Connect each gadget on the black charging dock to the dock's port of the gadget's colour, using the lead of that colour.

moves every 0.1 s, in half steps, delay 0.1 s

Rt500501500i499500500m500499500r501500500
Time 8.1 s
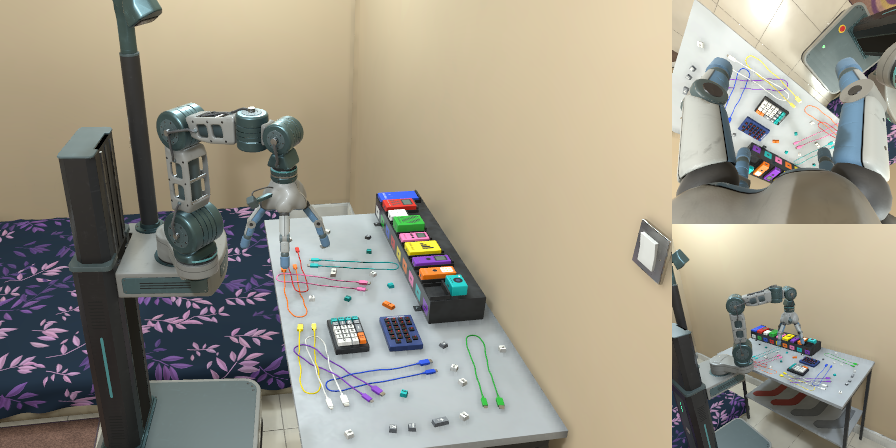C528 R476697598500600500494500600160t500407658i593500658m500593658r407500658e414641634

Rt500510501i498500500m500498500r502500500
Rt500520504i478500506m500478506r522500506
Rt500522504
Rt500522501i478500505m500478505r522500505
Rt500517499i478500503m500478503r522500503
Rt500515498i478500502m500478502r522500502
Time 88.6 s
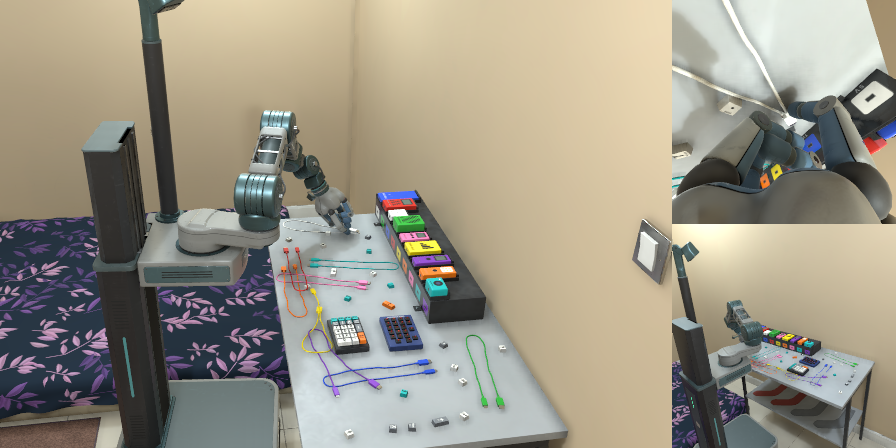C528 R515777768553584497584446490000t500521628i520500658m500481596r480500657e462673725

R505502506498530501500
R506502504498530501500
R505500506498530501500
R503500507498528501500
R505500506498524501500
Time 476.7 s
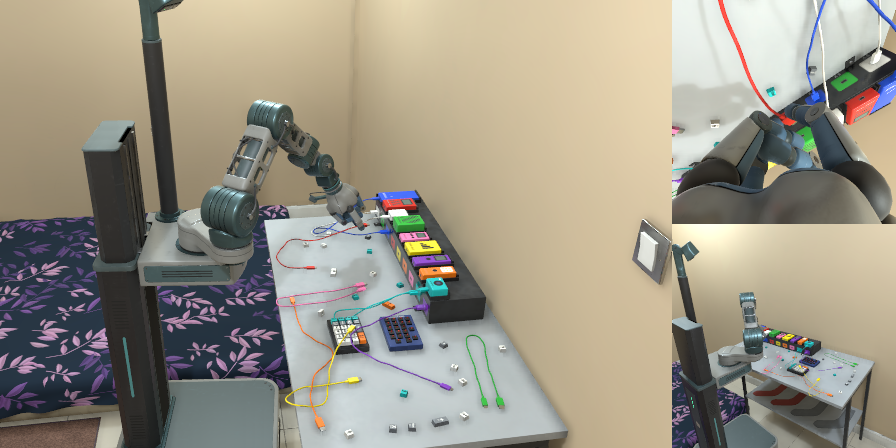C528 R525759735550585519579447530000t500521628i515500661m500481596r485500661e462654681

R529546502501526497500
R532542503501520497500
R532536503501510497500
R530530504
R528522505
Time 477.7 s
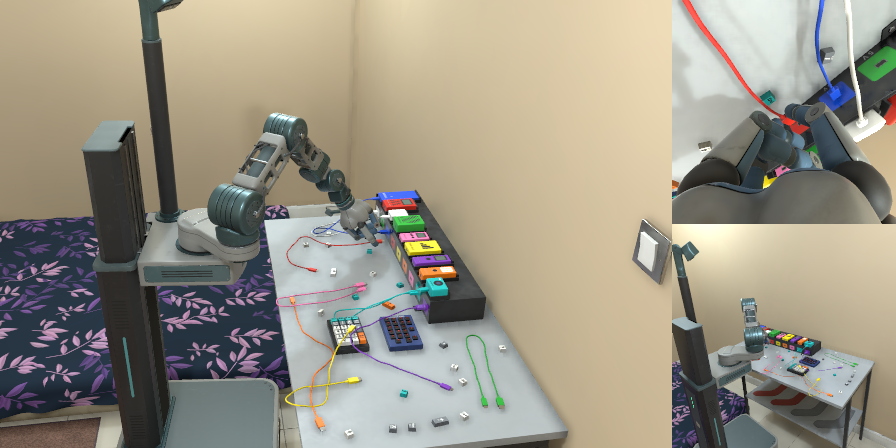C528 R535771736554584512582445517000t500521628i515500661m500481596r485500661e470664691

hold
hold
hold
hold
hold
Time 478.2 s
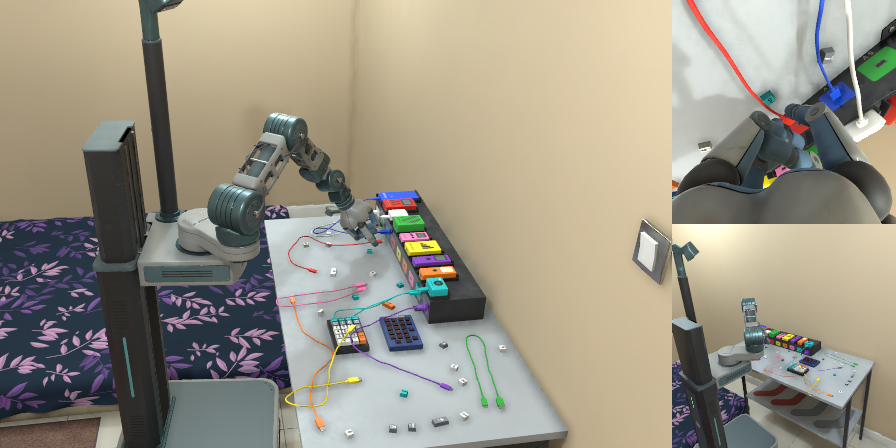C528 R535771736554584512582445517000t500521628i515500661m500481596r485500661e470664691

hold
R510502502500502500500
R520504504e511514504
R524506505498502501500e513514505
R523504503e512514503
R520504504498502501500
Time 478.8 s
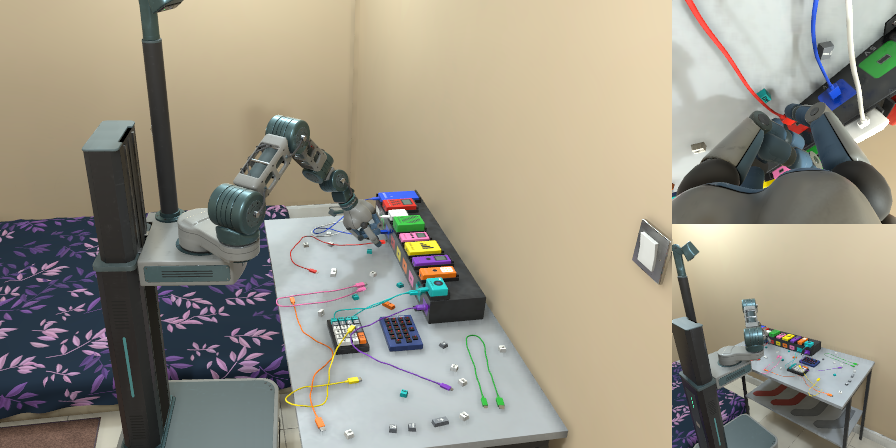C528 R539772737553584510582446517000t500521628i515500661m500481596r485500661e472667692

R516504502
R512502503
R510500502
R509500500
R509500500
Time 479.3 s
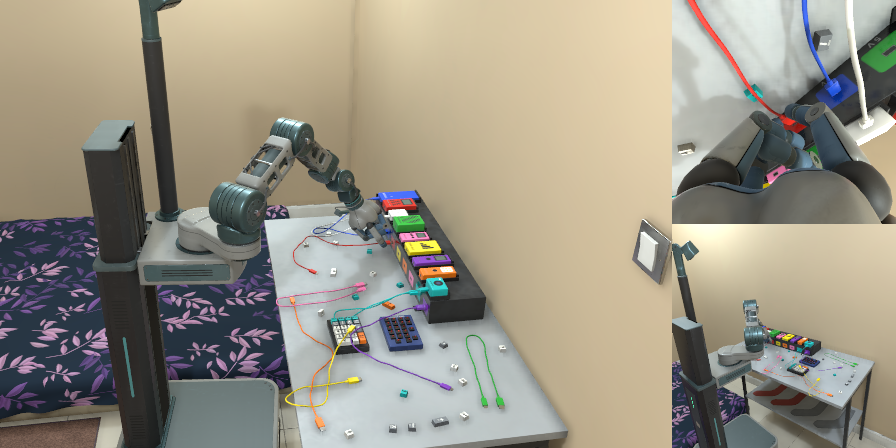C528 R543772737553584509583446516000t500521628i515500661m500481596r485500661e474668693

hold
hold
R504502500501500493500
R503504501503500488500
R503504501502500490500
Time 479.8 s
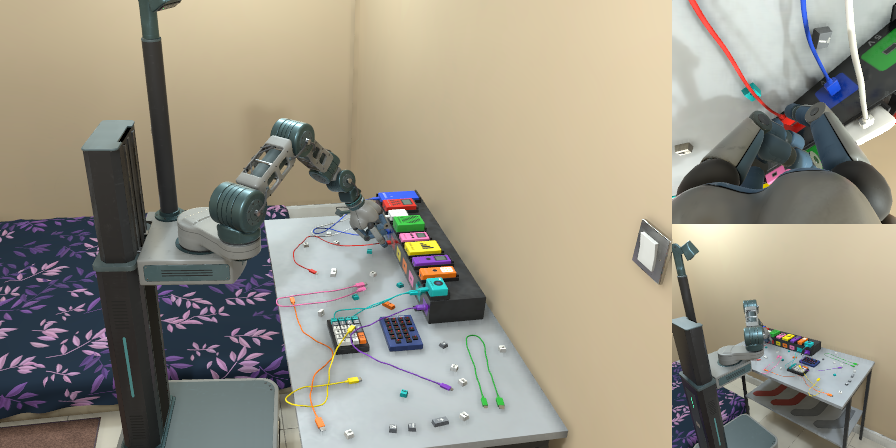C528 R543773738555583510581444516000t500521628i515500661m500481596r485500661e474669693

R504500500501500497500
R509494500499500512500
R512490501495500524500
R509492500497500519500
hold
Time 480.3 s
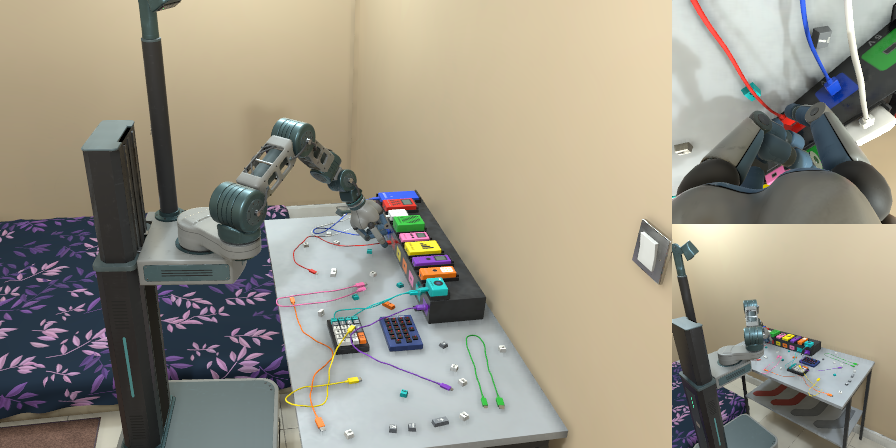C528 R544772738548587509585451517000t500521628i515500661m500481596r485500661e477668692

R504502500501500488500
R503508501504500479500
R502506499503500481500
hold
R506500499501500497500
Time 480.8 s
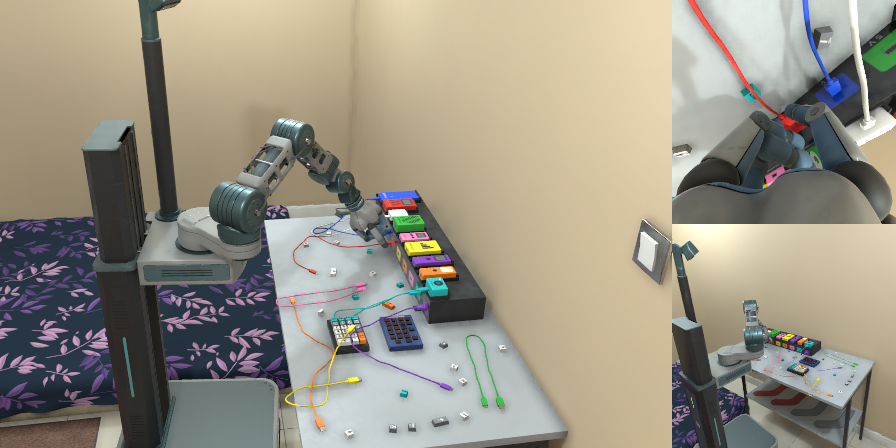C528 R543773738556582510581443517000t500521628i515500661m500481596r485500661e474669693

hold
hold
R509496500500502509500
R512492501497502519500
R512492501498500514500
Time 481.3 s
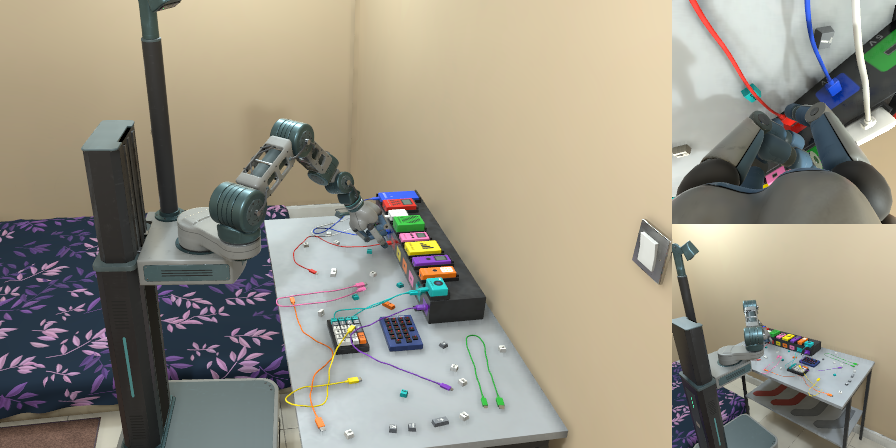C528 R544772738552585509583447516000t500521628i515500661m500481596r485500661e476668693

R509498500
R506502499502500490500
R506506499504500480500
R507504501503500483500
hold
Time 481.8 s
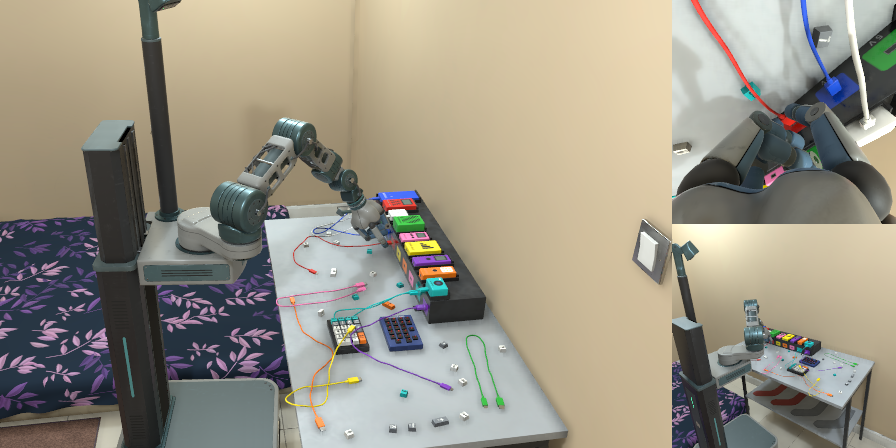C528 R544773738555583510581444517000t500521628i515500661m500481596r486500661e475669693

R512498501501502502500
R513496501500502509500
hold
hold
hold
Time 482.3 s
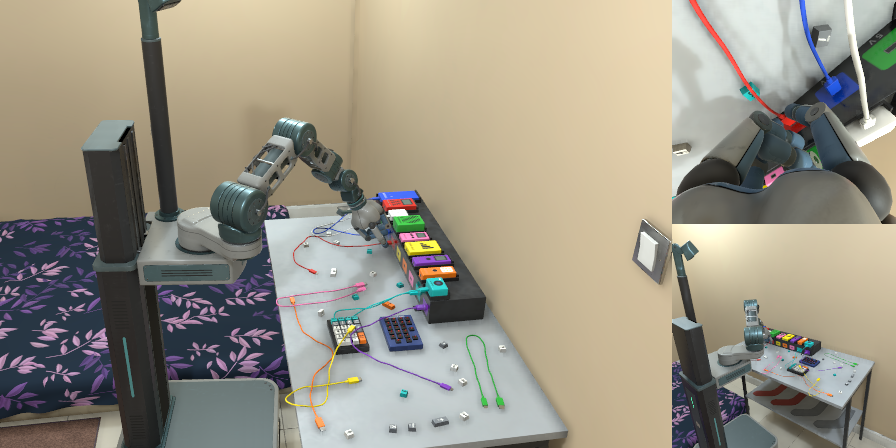C528 R544773738552585509584448517000t500521628i515500661m500481596r486500661e476668693

R506498499
R502498499
hold
hold
Ri503500500r497500500
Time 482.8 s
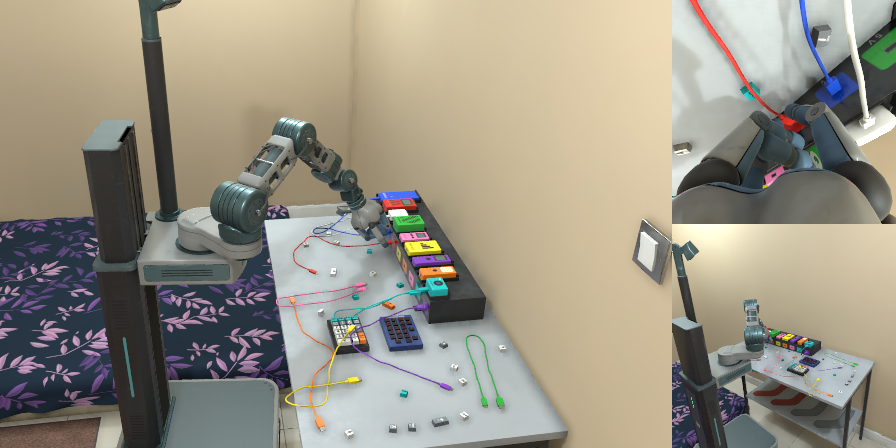C528 R544772738552585509583447516000t500521628i515500661m500481596r485500661e476668693

Ri505500500r495500500
Ri506500500r494500500
Ri505500500r495500500
Ri501500499r499500499
Ri499500498r500500498
hold
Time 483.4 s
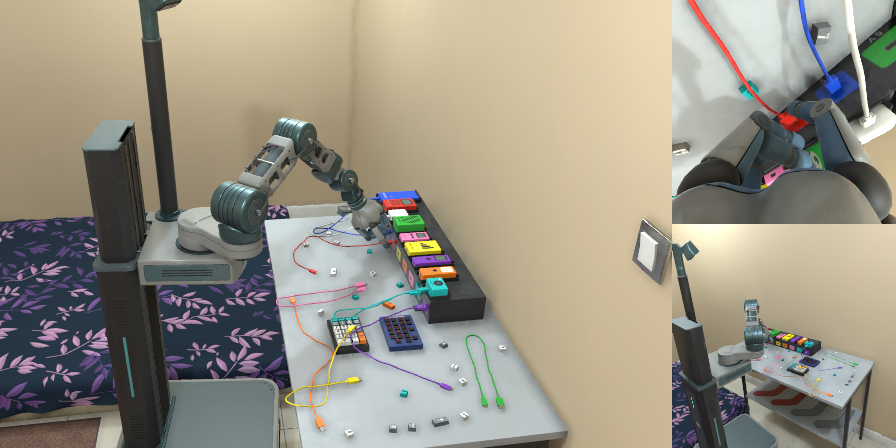C528 R544772738552585509583447516000t500521628i519500659m500481596r480500659e476668693

Ri500500498r500500498
hold
Ri501500499
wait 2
R493502499
R488504499501502502500
R488506499501504502500
R493506499
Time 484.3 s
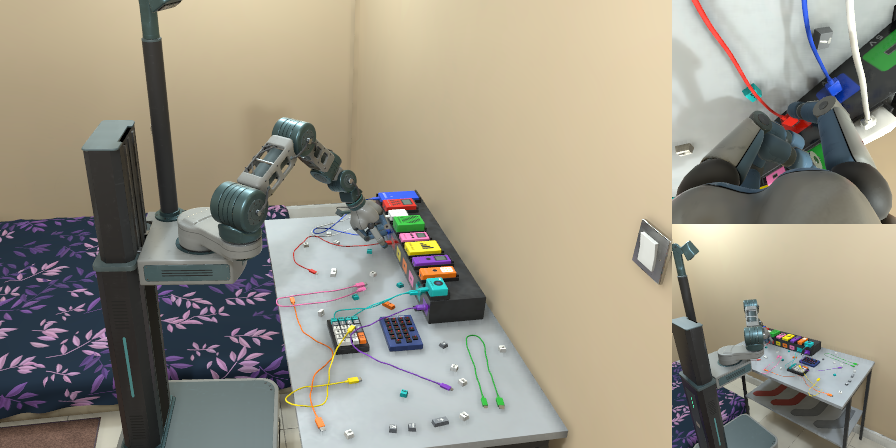C528 R543773737552585509584447515000t500521628i520500658m500481596r480500658e475668693

R496504500
hold
hold
hold
Ri491500500r509500500
hold
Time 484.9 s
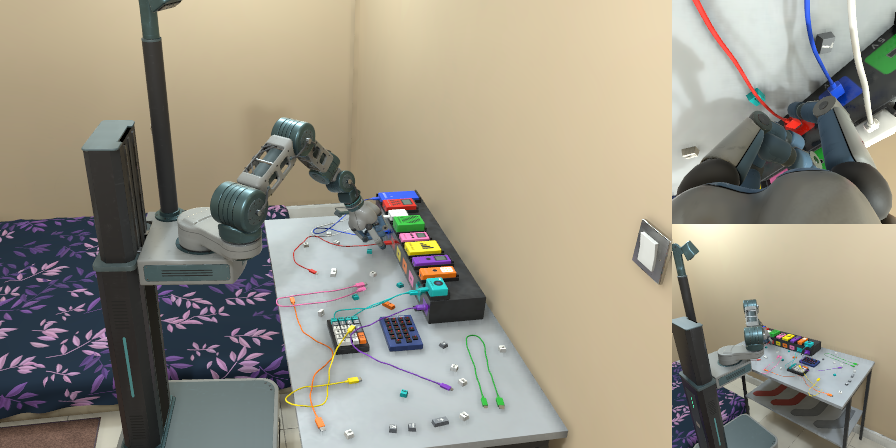C528 R542774737552585509584447515000t500521628i519500658m500481596r481500658e475668693

Ri491500500r509500500
Ri495500499r505500499
hold
Ri497500499r503500499
Ri496500498r504500498
Ri494500498r505500498
Ri493500498r506500497
Ri492500497r507500496
Ri492500496r508500496
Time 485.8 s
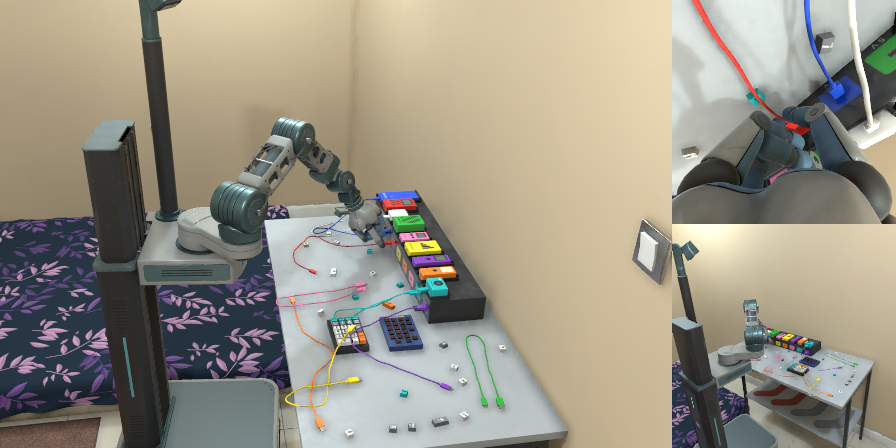C528 R542774737552585509584447515000t500521628i510500658m500481596r489500658e475668693

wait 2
R504500500
R507498501
R509498500
R513498501
R516498502i500500499r501500499
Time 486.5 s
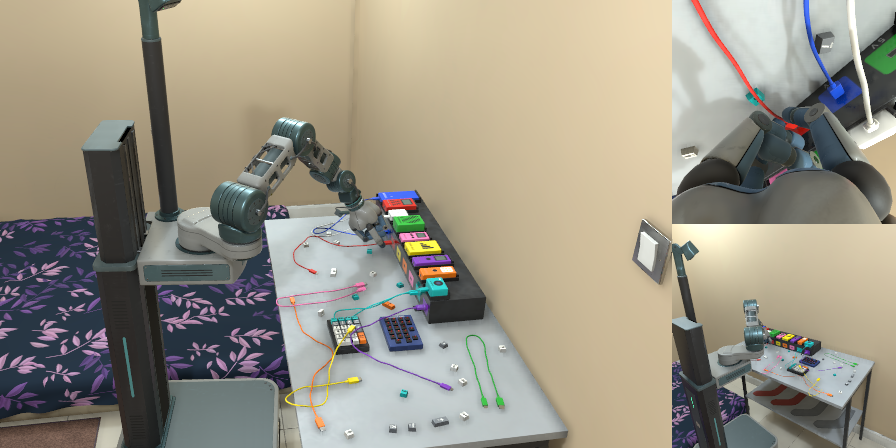C528 R542774737551585509584448515000t500521628i510500658m500481596r490500658e475668693

R519498503r502500499
R521498504r503500499
R517498503i498500499r504500499
R517498503i497500499r505500499
Ri496500499r505500498
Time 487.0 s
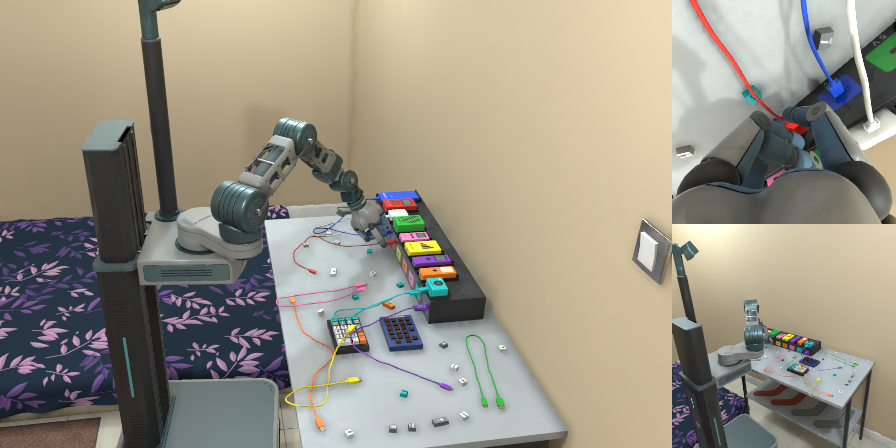C528 R544774737551586508584449515000t500521628i511500658m500481596r490500658e477669694

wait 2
R510498502
R502498499
hold
R503500501i498500499r501500499
Ri497500498
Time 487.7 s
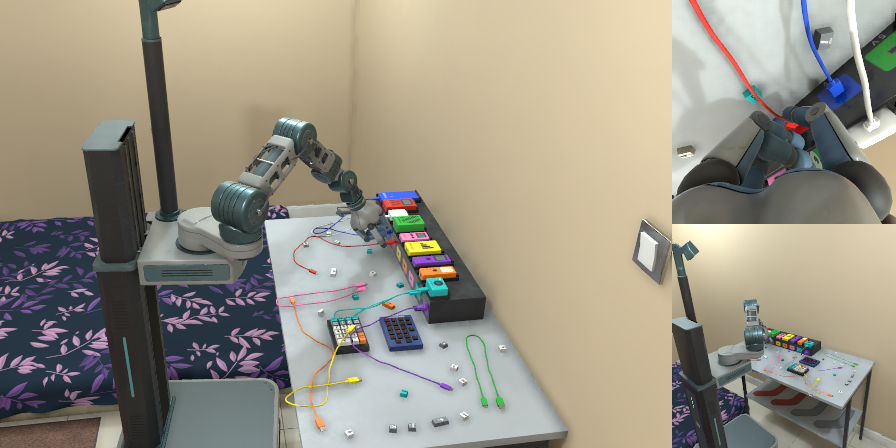C528 R543773737551585509584448515000t500521628i511500658m500481596r489500658e476668693

Ri496500498r502500499
Ri509500500r491500500
hold
hold
R500500500i509500500r492500500
Ri504500500r497500500
